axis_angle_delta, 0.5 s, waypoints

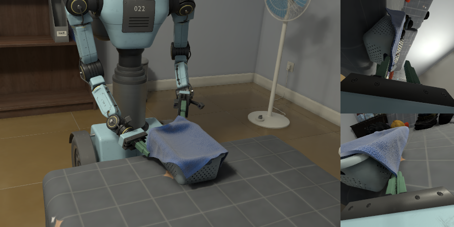R 390 -49 41, 90 35 -26, 37 -93 1, 3. L 288 146 143, 89 -45 -9, 9 -4 100, 40. Camera 1609 -539 761, -83 39 -38, 40 91 6

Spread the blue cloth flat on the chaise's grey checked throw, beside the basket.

right rotation: -0.16 0.99 -0.02 0.1; gripper: 0.0
left gripper: 0.0
